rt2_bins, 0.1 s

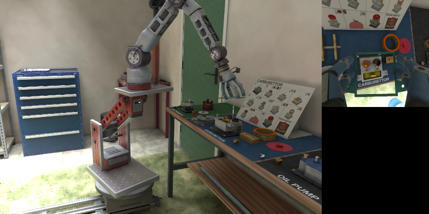R 760 270 205, 35 22 -91, 89 -38 25, 98, tips 18 -58 147, 18 57 147, -18 58 146, -18 -58 147. Base. Camera 1515 -885 473, -75 62 -25, 63 77 1

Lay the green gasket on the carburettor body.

0 129 125 114 133 138 132 56 128 128 128 128 128 128 128 128 128 128 128 128 128 128 128
